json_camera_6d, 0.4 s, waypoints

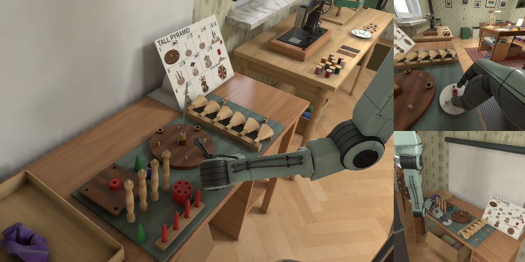R 77 127 1083, -30 30 90, 90 -23 38, 15, tips 20 32 149, 21 80 150, 8 52 90, -14 48 80. Base. Camera 821, 8 -78 -62
{"arm": {"position": [0.077, 0.127, 1.083], "rotation": [-0.324, -0.924, 0.201, 0.896, -0.232, 0.378], "gripper": 0.015, "thumb": [0.020, 0.032, 0.149], "index": [0.021, 0.080, 0.150], "middle": [0.008, 0.052, 0.090], "ring": [-0.014, 0.048, 0.080]}, "base": [0.000, 0.000, 0.000]}

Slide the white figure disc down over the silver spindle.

{"arm": {"position": [0.073, 0.131, 1.096], "rotation": [-0.324, -0.924, 0.202, 0.896, -0.231, 0.380], "gripper": 0.006, "thumb": [0.020, 0.039, 0.148], "index": [0.021, 0.076, 0.150], "middle": [0.007, 0.052, 0.090], "ring": [-0.014, 0.048, 0.080]}, "base": [0.000, 0.000, 0.000]}
